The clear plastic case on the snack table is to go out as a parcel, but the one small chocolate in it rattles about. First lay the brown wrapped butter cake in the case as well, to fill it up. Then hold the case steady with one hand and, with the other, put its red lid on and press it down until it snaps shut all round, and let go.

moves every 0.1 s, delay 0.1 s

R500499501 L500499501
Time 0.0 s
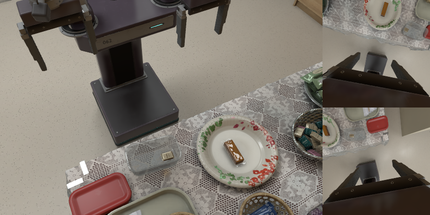C554 R446616366500600500411500455110e433582419 L527631403500600500411500455110e514580463

R500496501e500497499 L500496501
R500489501e500490500 L500490501e500490500
R500482502e500482501 L500482502e500483500
R500479502e500479501 L500479502e500480500
R500481501e500482500 L500482501e500482500
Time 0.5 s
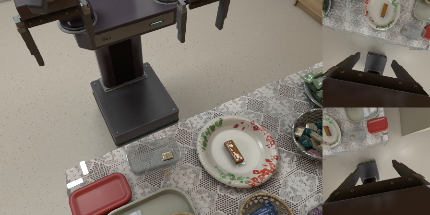C554 R446611367500600500411500455110e433578419 L527626403500600500411500455110e514576463

R500489501e500490499 L500490501e500490499
hold
hold
hold
hold
R505506499499505499500 L505508493497500498495
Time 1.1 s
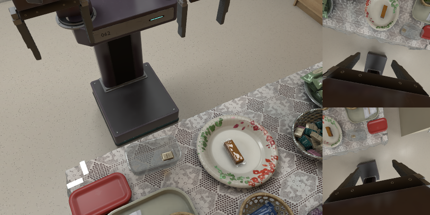C554 R446607366500600500411500455110e433573419 L527622403500600500411500455110e514571463

R510513496499510498500 L510519483495500497487
R515520494499515498500 L514529474493500495500
R518523492499518498500 L517534469492500494481
R519525491499519497500 L518536467491500493500
R519525491498519496500 L518536466490500493492
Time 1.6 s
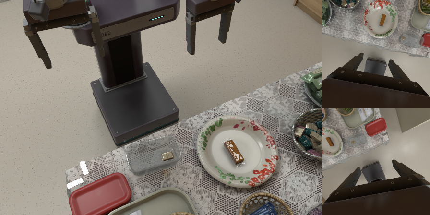C554 R452615364502600499404502473110e434572421 L532633393506599492411502455089e515573461

R519525492498520496500 L517536466490501493500
R520525492498520497500 L518536466490501493491
R520526491498519497500 L518536466490500493500
R519526491498519497500 L519536466490500493492
R519525491498520496500 L518536466490500493500
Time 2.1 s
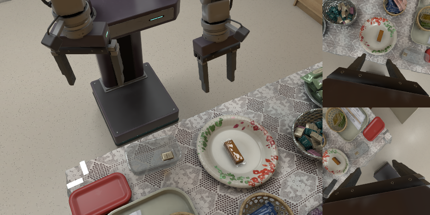C554 R462629359507600495401507509110e436572422 L542653375518596477411505455072e516580453

R518525491498520496500 L518536466490501493492
R519525491498519497500 L518535466490501493500
R519525491498519497500 L518535466490500493493
R519526491498519497500 L517533467490500493500
R518525491498519496500 L515530471491501494497
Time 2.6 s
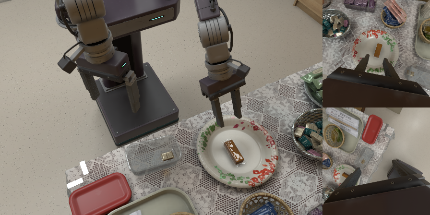C554 R472644353509599489411513543110e441575419 L551672357528588462412509454049e519595443

R518525492499520496500 L511522478493501495500
R519525491499520497500 L508515485494500497500
R519525491498519497500 L504507492
R518526491498519497500
R518525491498519496500
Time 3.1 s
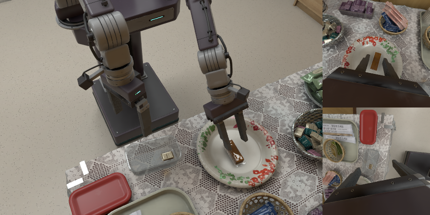C554 R482658348510598484432518571110e446581415 L557684347534582453412510453046e520608438

R518525491498519496500
R517524492498518497500
R515522493498517498500
R512516494499513498500
R508510496499508498500
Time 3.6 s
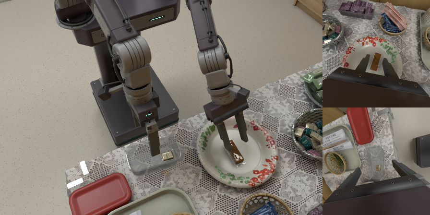C554 R491671343508597478461523589110e453590411 L557684347534581453412510453046e520607438

R504505499499504499500
hold
hold
hold
hold
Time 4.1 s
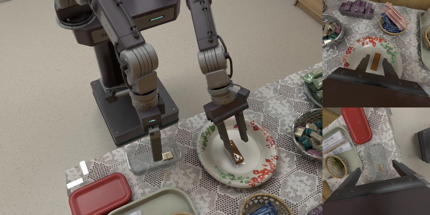C554 R494674342508597477468524592110e455593410 L557683347534581453412510453046e520607438

hold
R499498501 L499498502
R499498502
R499498502
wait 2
R500507499 L501507501500502499500
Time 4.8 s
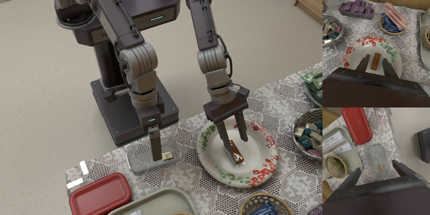C554 R493674342508597477468524592110e455592410 L557683347534581453412510453046e520607438

R501516497 L501515500500503499500
R502521496 L501521499500504500500
R502522496500501500500 L501521498500504500500
R502522497 L501518500500503500500
R502521497 L501513500499503500476
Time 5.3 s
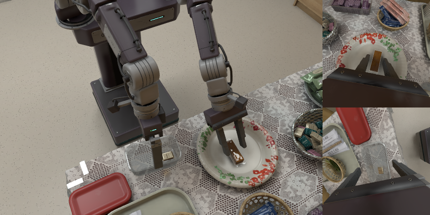C554 R494683340507597477469524592110e456598408 L557692346532581451410511459046e521612437

R501518498
R501513498
R501507499 L500499502
hold
hold
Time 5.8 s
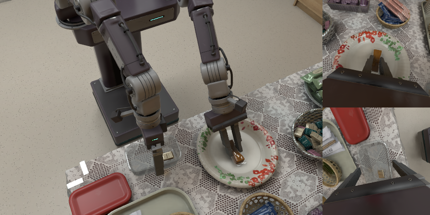C554 R495691339507597477469524592110e458604406 L557695346531581450409510460022e522614437

R499498501500500500477
hold
hold
hold
hold
hold
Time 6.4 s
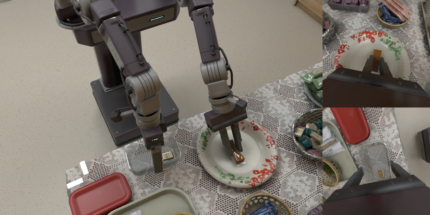C554 R495691339507597477469524592089e458604406 L558695346531581450409510460022e522614437

hold
R500499501499496500500
R501499501500490500500
R501499502500485500500
R501499502500482499500
R500499502500480499500
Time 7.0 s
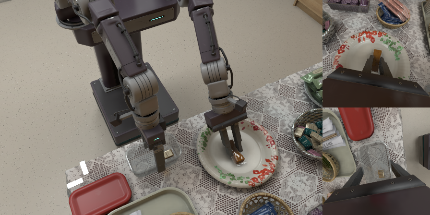C554 R496691339511597478455524586089e457603405 L558695346531581450409510460022e522614437

R500499501500480500500
R500499501500480500500
R501499502500481500500
R500499502500482500500
R500499502499483500500
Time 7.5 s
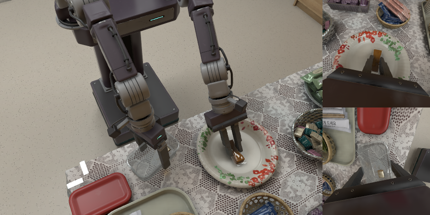C554 R496691339518597484428524565089e454604404 L557695346531581450409510460022e522614437

R500499502499487500500
R500499502500491500500
hold
R500499501500499500521
hold
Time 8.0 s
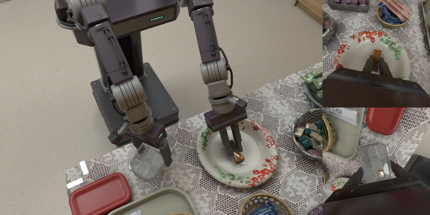C554 R496691339521597487417524551089e453605402 L557695346531581450409510460022e522614437

hold
hold
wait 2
R499498501
R497488502
R495477504
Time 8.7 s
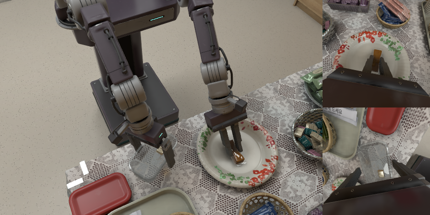C554 R496690339521597487417524551110e453605402 L557695346531581450409510460022e522614437

R493468506
R492466506
R494471505
R496480504
R498490502
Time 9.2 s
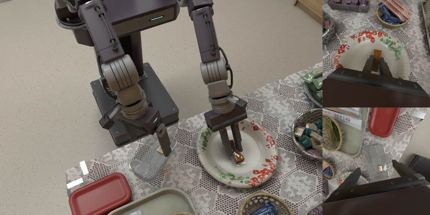C554 R493675341521597487418525551110e451595406 L557695346531581450409510460022e522614437

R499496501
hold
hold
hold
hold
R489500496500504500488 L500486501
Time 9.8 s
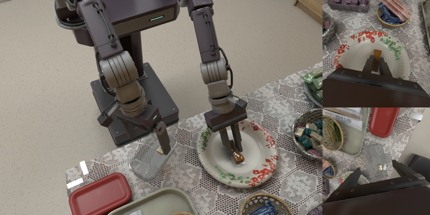C554 R492674341521597487418524551110e450594406 L557695346531581450409510460022e522614437

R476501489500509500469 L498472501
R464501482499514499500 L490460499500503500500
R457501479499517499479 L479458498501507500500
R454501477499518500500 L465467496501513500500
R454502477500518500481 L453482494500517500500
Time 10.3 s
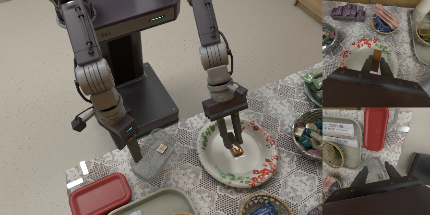C554 R477675333518597482431525567059e444593404 L552679345527581448406511467027e520605439

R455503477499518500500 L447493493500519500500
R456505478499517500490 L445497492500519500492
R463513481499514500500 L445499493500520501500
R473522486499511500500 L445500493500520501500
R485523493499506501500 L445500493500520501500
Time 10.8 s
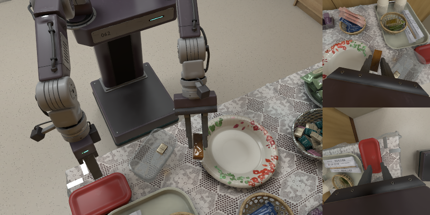C554 R455679322513597478453526584030e435598399 L524676341509581443401511500030e513599440

R495518498 L445500494500520501500
R500509501 L449499495499519501500
L463499497499514500500
R501499502500500500500 L482499499
hold
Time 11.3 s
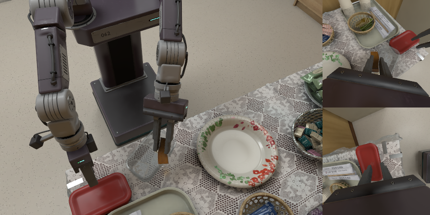C554 R452686320512597477456526586030e434602397 L500676337492581442405512530021e506602438

L501499501500500501500
hold
hold
hold
L500499502500500500497
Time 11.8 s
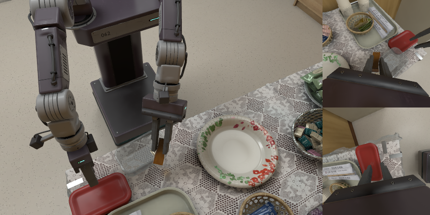C554 R452686320512597477456526586030e434603397 L500676337491581442405511530021e505603438

L500499502500500500509
hold
L500499501500500500497
hold
hold
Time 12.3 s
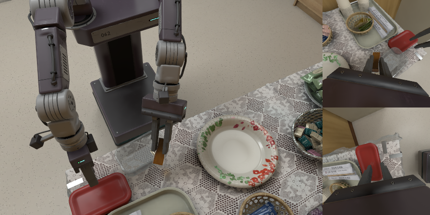C554 R452686320512597477456526586030e434603397 L499676337491581443405511530017e505603438

hold
hold
hold
hold
hold
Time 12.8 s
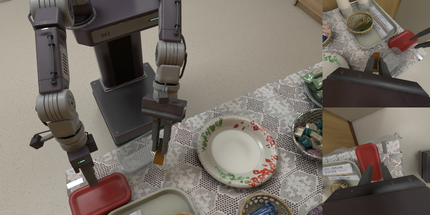C554 R452686320512597477456526586030e434603397 L499676337491581443405511530017e505603438

L501498502
hold
hold
L501499501
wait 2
L500489502497501502500
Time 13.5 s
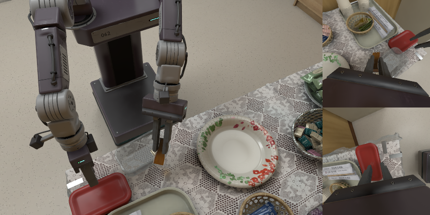C554 R452686320512597477456526586030e434603397 L500676337491581443405511530017e506603438

L499480503495502504500
L494481503494506505500
L488490503495511506500
L483497503495514506500
L480501503495515506500
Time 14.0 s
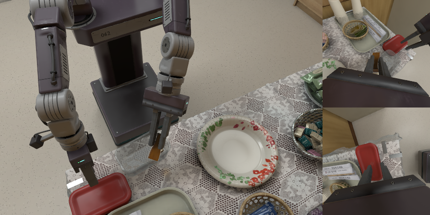C554 R452686320512597477456526586030e434603397 L496670338478575438408506540017e508597440

L480502504495516506500
L480501504496516507500
L481501504496515506500
L484501504496513505500
L488501504497509504500
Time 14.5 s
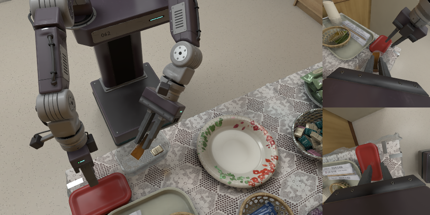C554 R453686320512597477456526586030e434603397 L486672339454567442422501563017e511602439

L492500503498506503500
L496499502
L499499501499501501500
L500499502
hold
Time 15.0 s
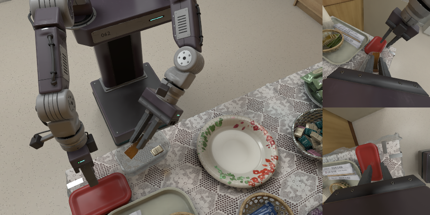C554 R452686320512597477456526586030e434603397 L483672339448564444427500568017e512605437

hold
L500509501
L500519501
L500526502
L501526502
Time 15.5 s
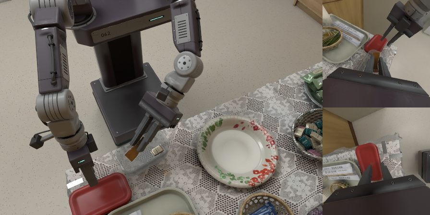C554 R452686320512597477456526586030e434603397 L483677340448564444427500568017e512608437

L501524502
L500520502
L500516502
L500512501
L501510501
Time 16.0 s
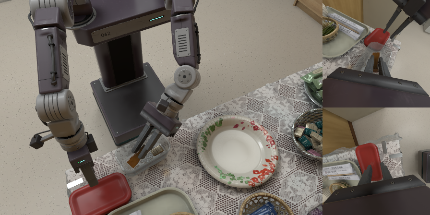C554 R452686320512597477456526586030e434603397 L483689340447564444427500568017e513615435

L501509501500500500514
hold
L500501502
hold
hold
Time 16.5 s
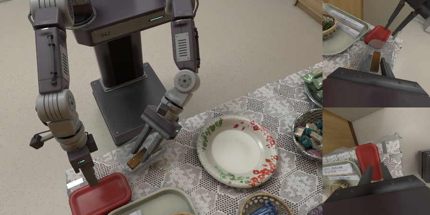C554 R452686320512597477456526586030e434603397 L483692340447564444427500568031e513618434

hold
L500486501
L501472502
L505461506500502500500
L512461512500504500500
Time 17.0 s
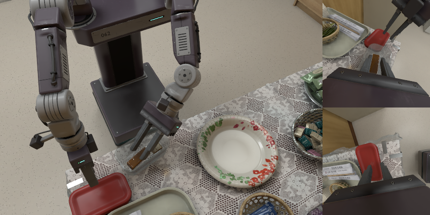C554 R452686320512597477456526586030e434603397 L483685340447564444427500569031e513614435

L522478520500508500500
L528498525500510500540
L526507522500509500540
L518506517500507500540
L509502510500504500540
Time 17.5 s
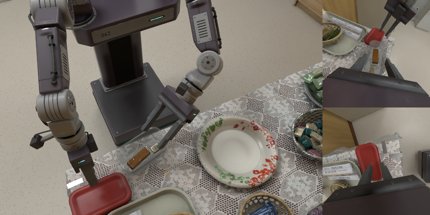C554 R453686320512597477456526586030e434603397 L494679349441564451437501577073e520607438

L503500504501501500537
hold
L499500501500500500500
hold
L500499502
